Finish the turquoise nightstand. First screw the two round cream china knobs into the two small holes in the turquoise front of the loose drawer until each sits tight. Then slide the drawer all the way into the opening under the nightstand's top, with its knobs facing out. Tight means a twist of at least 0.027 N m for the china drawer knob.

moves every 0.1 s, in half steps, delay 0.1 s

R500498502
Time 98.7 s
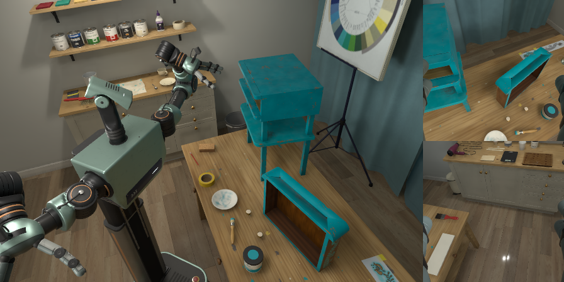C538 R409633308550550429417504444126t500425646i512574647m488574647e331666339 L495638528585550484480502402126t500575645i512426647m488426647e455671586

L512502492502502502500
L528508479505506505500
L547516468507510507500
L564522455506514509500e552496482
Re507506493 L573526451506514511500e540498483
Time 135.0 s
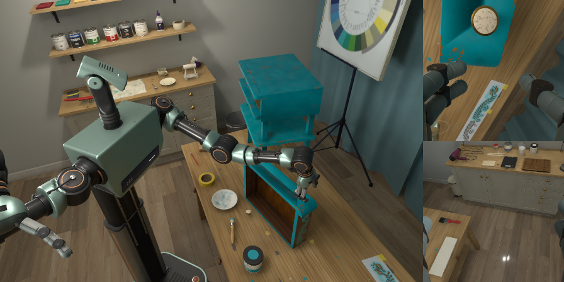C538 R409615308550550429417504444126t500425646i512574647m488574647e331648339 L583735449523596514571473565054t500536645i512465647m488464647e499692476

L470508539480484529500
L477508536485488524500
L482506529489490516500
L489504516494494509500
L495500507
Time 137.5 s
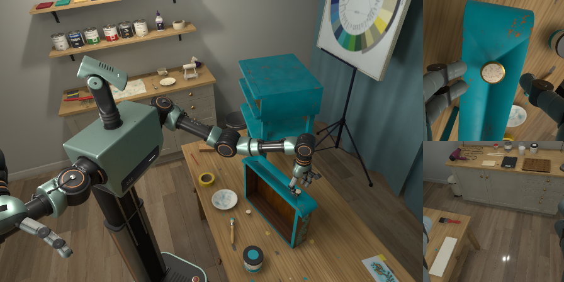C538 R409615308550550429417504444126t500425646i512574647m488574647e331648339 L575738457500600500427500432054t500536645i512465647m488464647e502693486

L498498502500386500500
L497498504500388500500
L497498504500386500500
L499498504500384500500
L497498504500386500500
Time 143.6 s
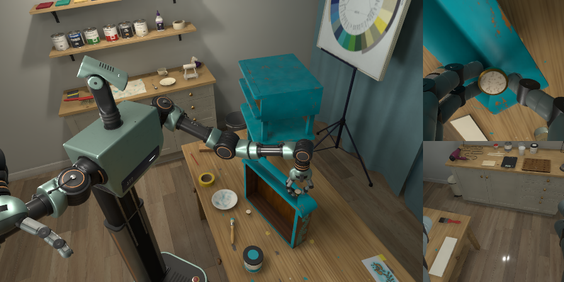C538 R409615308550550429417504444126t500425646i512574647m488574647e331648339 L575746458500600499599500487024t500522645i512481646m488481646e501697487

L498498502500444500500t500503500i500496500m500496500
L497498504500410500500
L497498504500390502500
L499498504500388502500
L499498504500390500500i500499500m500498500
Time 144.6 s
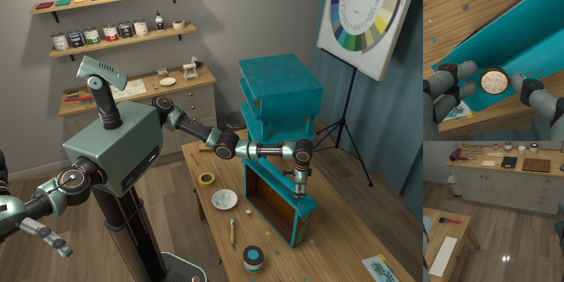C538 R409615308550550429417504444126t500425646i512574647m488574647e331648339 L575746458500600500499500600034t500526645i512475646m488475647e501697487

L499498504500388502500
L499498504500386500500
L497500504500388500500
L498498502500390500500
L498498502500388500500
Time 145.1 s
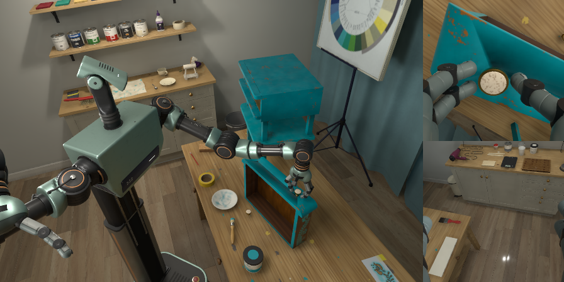C538 R409615308550550429417504444126t500425646i512574647m488574647e331648339 L575746458499600500415500552034t500527645i512475646m488475647e501697487

L498498502500386500500
L497498504500386500500
L497498504500390500500
L497498504500390500500
L499498504500388500500
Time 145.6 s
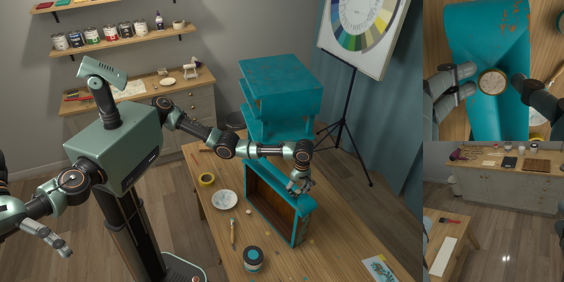C538 R409615308550550429417504444126t500425646i512574647m488574647e331648339 L575746458500600500411500454034t500527645i512475646m488475647e501697487

L499498504500388500500
L497498504500388500500
L497498504500386500500
L498498502500390500500
L498498502500388500500
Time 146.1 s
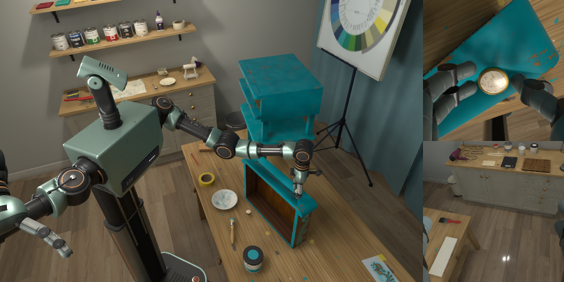C538 R409615308550550429417504444126t500425646i512574647m488574647e331648339 L575746458500600500494500400034t500527645i512475646m488475647e501697487

L498498502500390500500
L497498504500386500500
L497500504500394500500
L499500504500434500500
L499498504500474500500
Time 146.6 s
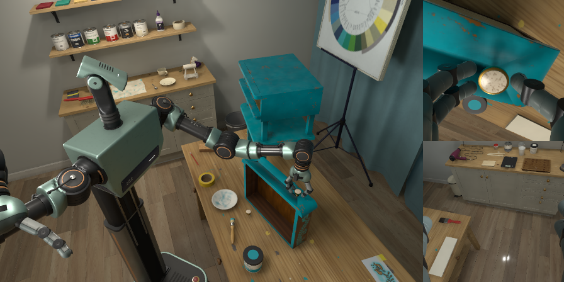C538 R409615308550550429417504444126t500425646i512574647m488574647e331648339 L575746458500600500578500437034t500527645i512475646m488475647e501697487

hold
hold
L498498502500506500500t500496500i500504500m500504500
L498498502500516500500t500495500i500505500m500505500
L498498502498552500500m500505500
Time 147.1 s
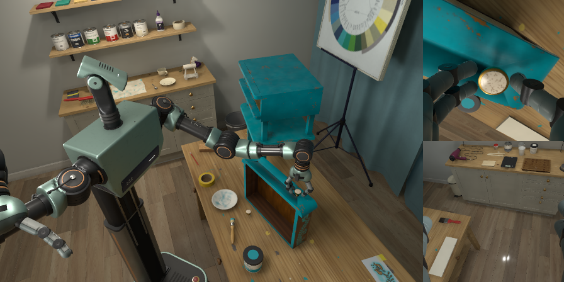C538 R409615308550550429417504444126t500425646i512574647m488574647e331648339 L575746458500600500579500439031t500525645i512476646m488477647e501697487

L497498504498590500500t500499500i500501500m500501500
L497500504500608500500t500496499i500502499m500502499
L497498504500614498500t500492497i500505498m500505498
L497498504500614498500t500490497i500506498m500507498
L497498504500614500500t500491497
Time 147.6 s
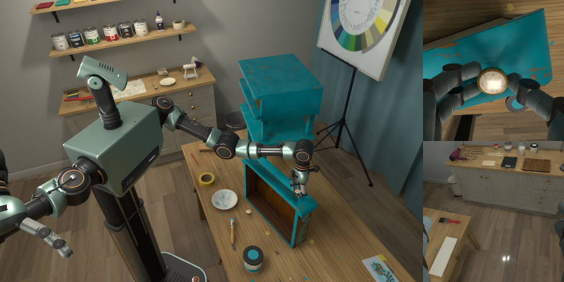C538 R409615308550550429417504444126t500425646i512574647m488574647e331648339 L575746458500600500507500400024t500521645i512480646m488480646e501697487

L497498504500614500500t500490497i500507498m500507498
L499496504498612500500
L499496504498614500500
L499496504500612498500
L497498504500614498500
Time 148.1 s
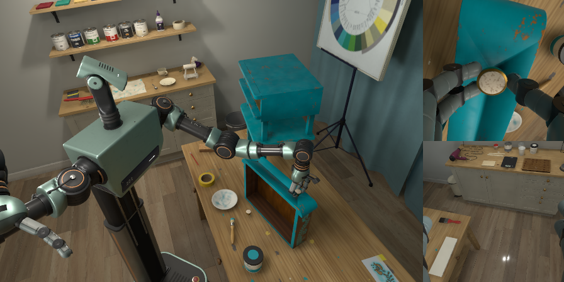C538 R409615308550550429417504444126t500425646i512574647m488574647e331648339 L575746458500600500418499443023t500521645i512480646m488481646e501697487

L498498502500612500500
L500496502500612500500
L500496502498612500500
L500498502498614500500
L500498502500614498500
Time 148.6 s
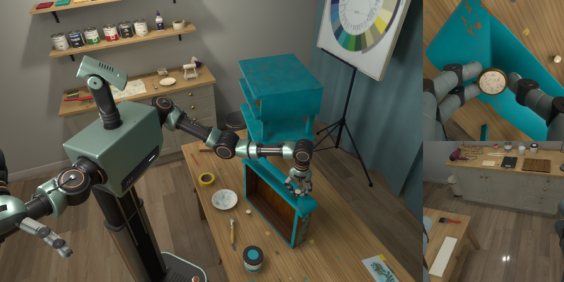C538 R409615308550550429417504444126t500425646i512574647m488574647e331648339 L575746458499600500408500540023t500521645i512481646m488481646e501697487

L498496500500614498500
L498498500500614500500
L498498500500616500500
L498496500498614500500
L496496499498614500500
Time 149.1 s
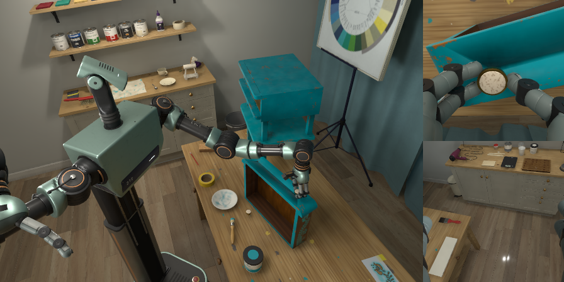C538 R409615308550550429417504444126t500425646i512574647m488574647e331648339 L575746458500600500488500599023t500521645i512481646m488481646e501697487

L496498501500614500500
L496498501500614498500
L496496501500612498500
L496496501500614500500
L496498501500614500500
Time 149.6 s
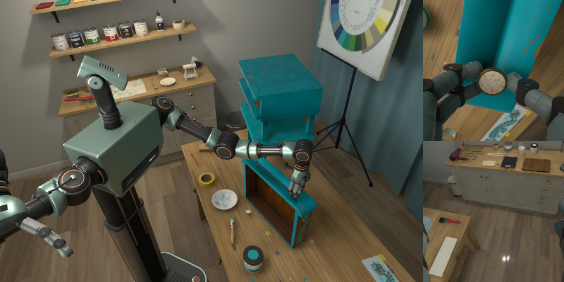C538 R409615308550550429417504444126t500425646i512574647m488574647e331648339 L575746458500600500579500561023t500521645i512481646m488481646e501697487

L498498502500614500500
L497498504500606500500
L495496503500568500500
hold
hold
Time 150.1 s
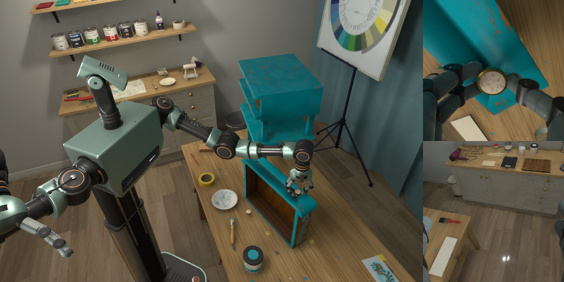C538 R409615308550550429417504444126t500425646i512574647m488574647e331648339 L575746458500600500599500484023t500521645i512481646m488481646e501697487

hold
L497498504500496500500t500493498i500505499m500505499
L497498504500492500500t500497500i500502500m500502500
L497496504500488500500t500501500i500499500m500499500
L497498504500478500500t500502500i500498500m500498500
L497498504500444500500t500503500i500496500m500497500
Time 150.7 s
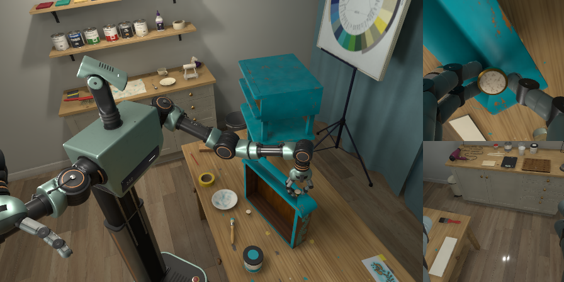C538 R409615308550550429417504444126t500425646i512574647m488574647e331648339 L575746458500600500599500489025t500522646i512480646m488480646e501697487

L497498504498408500500m500497500
L497498504498392500500i500498500
L499498504500390500500t500501500m500498500
L500498502500388502500t500501500i500499500m500498500
L498498502500386502500t500501500i500498500m500498500
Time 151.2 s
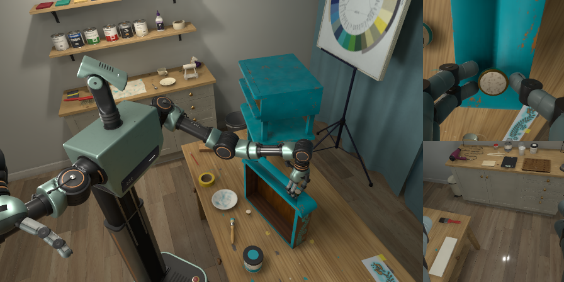C538 R409615308550550429417504444126t500425646i512574647m488574647e331648339 L575746458500600500580500561031t500525646i512477646m488477646e501697487

L497498504500386500500t500501500
L497498504500388500500m500499500
L497498504500388500500
L497498504500388500500
L498498502500388500500
